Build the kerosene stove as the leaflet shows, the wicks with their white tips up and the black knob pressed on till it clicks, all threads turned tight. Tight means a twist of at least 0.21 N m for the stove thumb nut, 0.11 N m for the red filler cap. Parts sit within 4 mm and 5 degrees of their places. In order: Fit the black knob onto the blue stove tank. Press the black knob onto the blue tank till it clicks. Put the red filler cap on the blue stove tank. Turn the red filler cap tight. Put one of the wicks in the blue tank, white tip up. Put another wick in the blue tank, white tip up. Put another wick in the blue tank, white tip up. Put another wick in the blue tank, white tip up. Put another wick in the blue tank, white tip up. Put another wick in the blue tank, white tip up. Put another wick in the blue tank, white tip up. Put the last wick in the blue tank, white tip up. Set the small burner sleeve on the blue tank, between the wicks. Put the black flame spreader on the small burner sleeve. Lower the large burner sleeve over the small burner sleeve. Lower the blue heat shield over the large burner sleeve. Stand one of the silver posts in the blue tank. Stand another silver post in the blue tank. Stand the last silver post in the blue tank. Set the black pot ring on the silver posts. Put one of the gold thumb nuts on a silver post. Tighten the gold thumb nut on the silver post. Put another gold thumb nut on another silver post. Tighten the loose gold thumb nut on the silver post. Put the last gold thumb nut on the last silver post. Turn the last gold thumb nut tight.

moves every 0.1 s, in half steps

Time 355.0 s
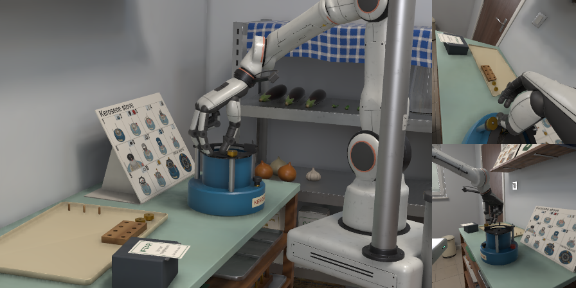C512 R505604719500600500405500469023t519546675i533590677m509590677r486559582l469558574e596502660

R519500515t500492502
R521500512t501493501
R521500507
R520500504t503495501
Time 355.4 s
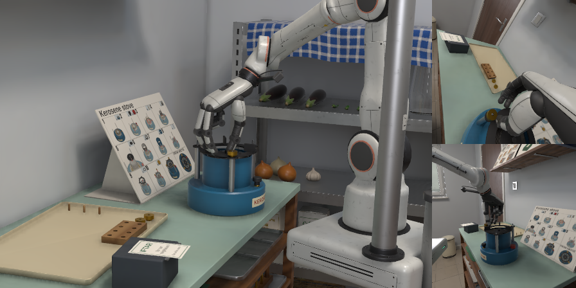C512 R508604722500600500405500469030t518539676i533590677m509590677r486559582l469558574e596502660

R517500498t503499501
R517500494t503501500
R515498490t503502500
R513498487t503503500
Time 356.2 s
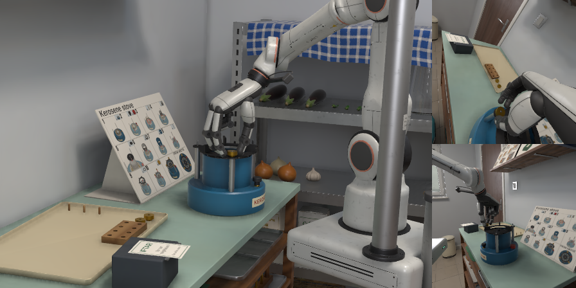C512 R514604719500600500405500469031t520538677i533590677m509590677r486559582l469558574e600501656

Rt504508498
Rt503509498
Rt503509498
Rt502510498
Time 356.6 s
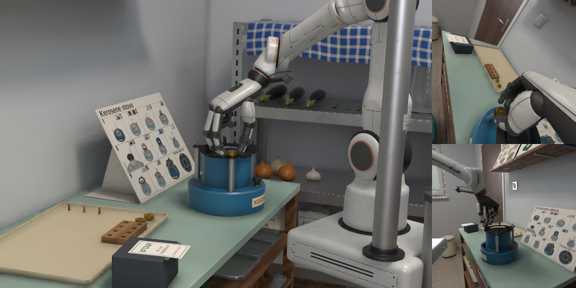C512 R514604719500600500405500469030t522539677i533590677m509590677r486559582l469558574e600501656

R498498496
R499498489t502511498
R498498483
R496498479t502512497
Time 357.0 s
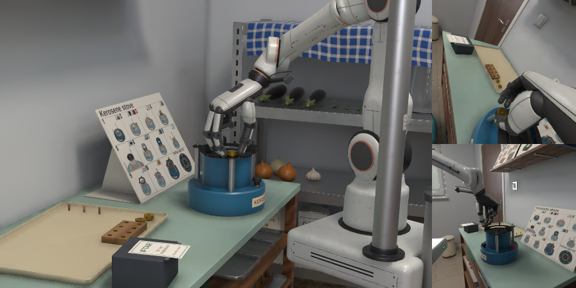C512 R514604717500600500405500469030t522539677i533590677m509590677r486559582l469558574e601501654

R492498479t502513497
R489498483
R488498488t499509498
R486498494t498505499
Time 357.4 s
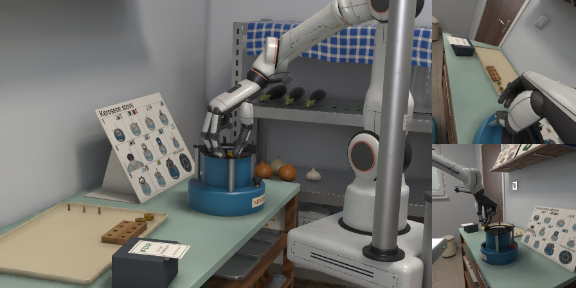C512 R513604713500600500405500469019t525550675i533590677m509590677r486559582l469558574e602501653

R482498495t497501499
R479498499t497498500
R481498503t498493501i500501500m500501500r500499503l500499502
R483500506t498491502
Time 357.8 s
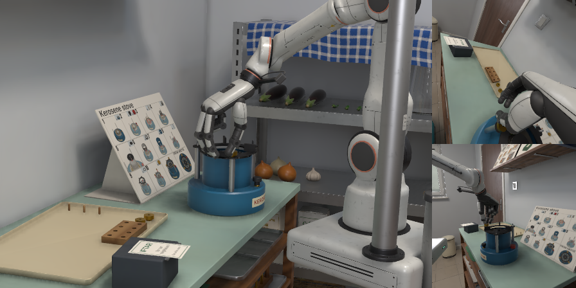C512 R508604713500600500405500469020t524549674i533590677m509590677r486559583l469558575e600501655

R483500511t497491502l500499502
R487500518t496492502r499500503l501500502
R492500520t495493502l501500502
R497500521t495493502l501500502
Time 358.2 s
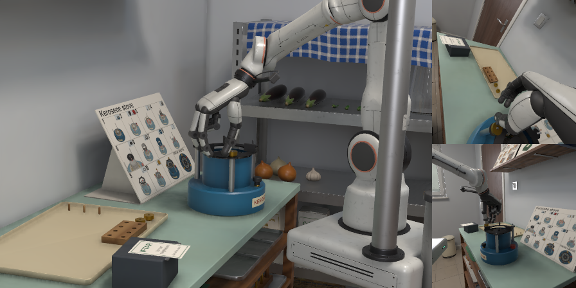C512 R505604715500600499405500470025t524545676i533591677m509591677r486558587l469557578e598501658

R501500524t494492501
R507502523t494491501
R513502522
R517500521t497489502
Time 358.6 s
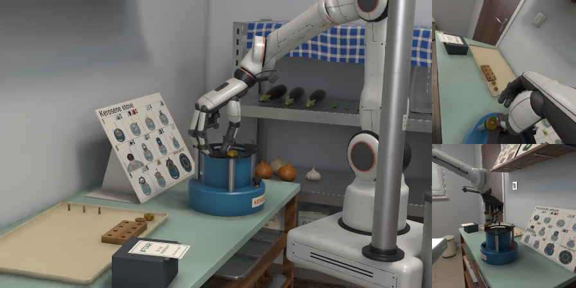C512 R505604720500600500405500469026t518544676i533591677m509591677r486559587l470557579e596502660

R519500515t500490502
R521500510t502493502
R521500507t503497501
R519498502t503504499
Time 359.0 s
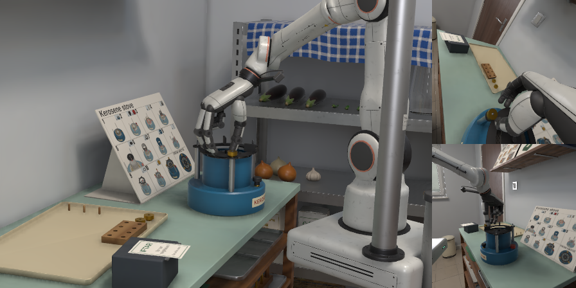C512 R509604722500600500405500469035t519534678i533591677m509591677r486559587l470557579e596502660

R516498496t502506499r500499502l500499502
R516500492t502506499m500501501
R515500490t502505499r500499502
R513498487t503504499l501500501
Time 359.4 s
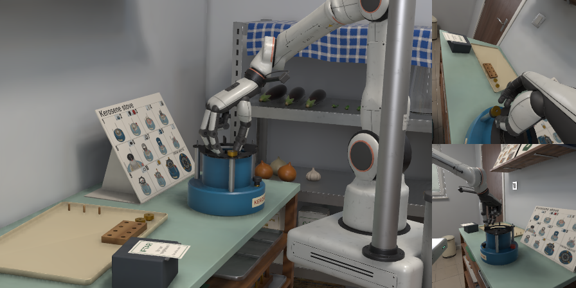C512 R512604721500600500405500469031t519539677i533591677m509592678r486558589l469556581e598501658

R512498483t504504500
R509500478t504505500
R506500477t505505499
R500498478t505507499
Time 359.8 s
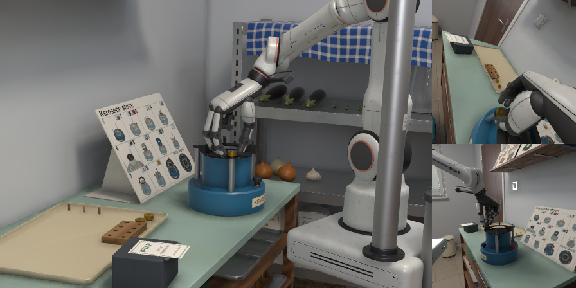C512 R514604718500600500405500469032t520538677i533591677m509592678r486557590l470556581e600501655

R496498479t505507498
R493498481t503508498
R490500485t501508498
R488500488
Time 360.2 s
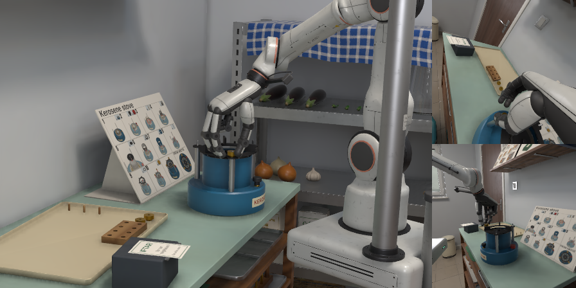C512 R513604714500600500405500469026t525544676i533591677m509592678r486557590l470556581e602501653

R485498492t498503500
R482498495t497501500
R480498501
R480500505t497498500
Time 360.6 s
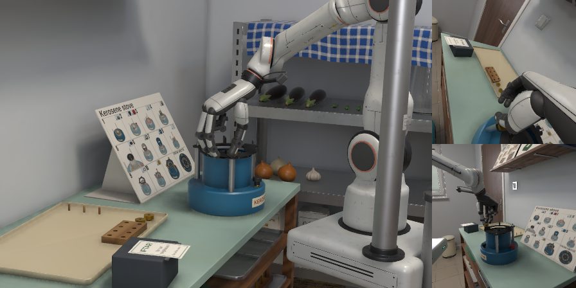C512 R509604712500600500405500469025t524546676i533591677m509592678r486557590l470556581e601501654

R482500509t496498501
R487498513t495497501
R489498519t494496501
R493498521t493495500
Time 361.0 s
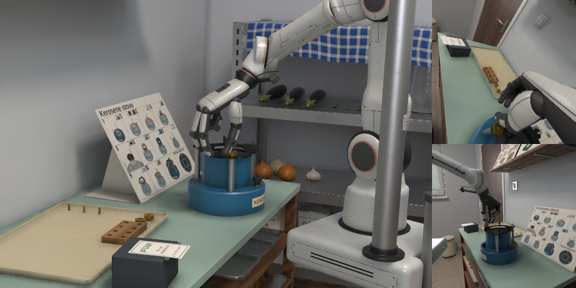C512 R505604714500600499405500470024t524546676i533591677m509592678r486557590l470556581e598501657

R498500523
R503502523t496493501
R509500522t497492501
R512500521t497490502
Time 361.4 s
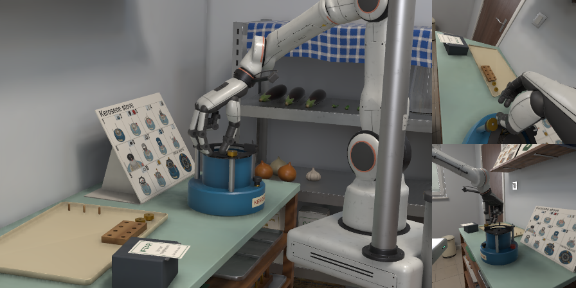C512 R505604719500600500405500470023t521547675i533591677m509592678r486557590l470556581e596502660

R518500518t497489502
R521500514t500492502
R521500510t502494501
R520500504t503497500
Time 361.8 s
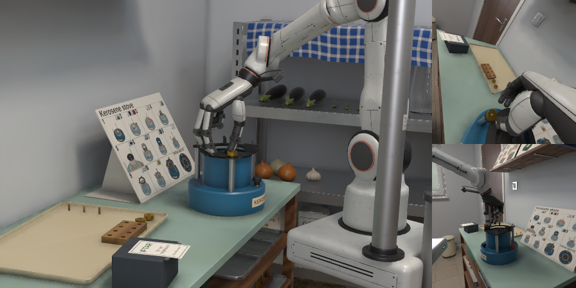C512 R508604722500600500405500469034t518536677i533591677m509592678r486557590l470556581e596502661

R518498500t503503500i500501501r500500502l500500502
R516498496t502505500r500500503
R516500492t502505500
R515500486t502504499l501500501
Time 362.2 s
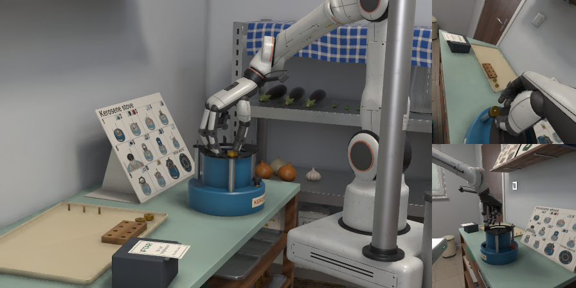C512 R512604722500600500405500469032t519539677i533592678m509592678r486557593l469556583e598501659

R514500484t503504499
R517498489
R519498493t504505499
R514498497
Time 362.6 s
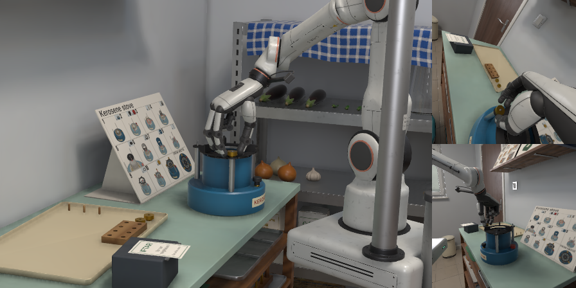C512 R515604719500600500405500469030t521541677i533592678m509592678r486557593l470556584e600501655

hold
Rt499499501
R500500500t499498501l500500501
Rt499500501i500497500m500497500r500500501
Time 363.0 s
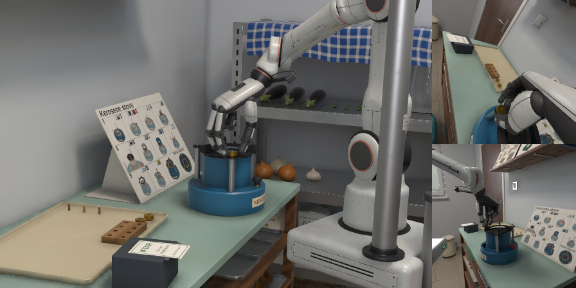C512 R516604719500600500405500469029t522542677i533592678m509592678r486557593l470556584e600501655

Rt499506500i500494500m500495500
R503500501500502500500i500494500m500495500
R503502501500512500500t500506500i500494500m500495500
R502500499500526500500t500504499i500497499m500498499
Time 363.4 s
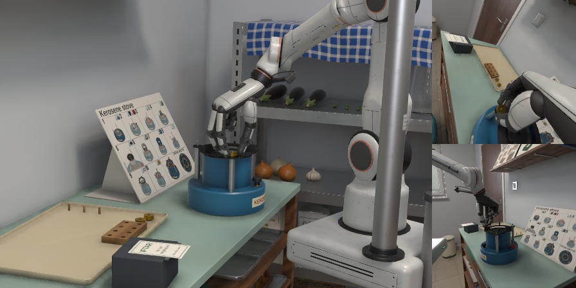C512 R516604720500600500404500473021t521545677i533587679m509588679r486557594l470556585e600501654

R502500499500538500500t501513496i499494498m500494497r500500497l501500498
R502500499502548499500t502521492i498490496m499490495r500500496l501500496
R502500499502550499500t504524492i498489496m499489495r500500496
R502500499503552501500t505524492i498488496m499489495r500500496l501501496
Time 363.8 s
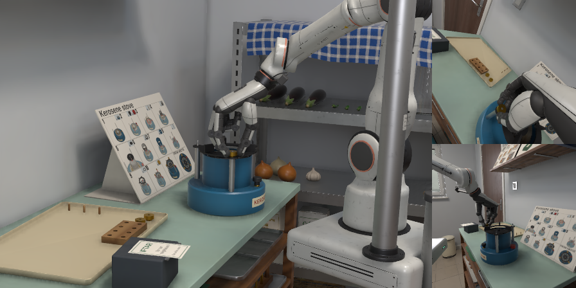C512 R516605719501600499400501506016t519548676i534585678m508586677r486557590l470556581e607502646

R503500501502550499500t506523493m500489496r500500496l501501496
R503500501502548499500r500501496
R503500501502544499500r500501496l500501497
R503502501502538499500r500501496l500501497
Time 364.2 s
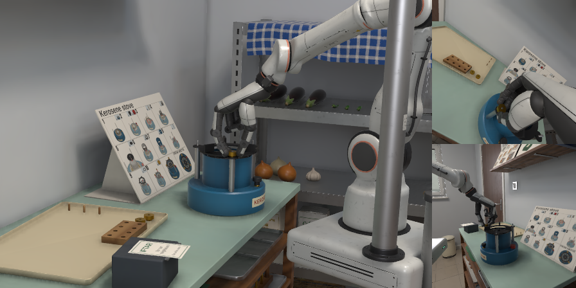C512 R516604719500600500409500542015t519549676i534585678m509586677r486558585l470557577e615504640

R504502503502536499500
R504502503500528500500t507522493i497488496r500501497l500501497
R504502503500518500500
R504502503501512497500r499502498l500501498
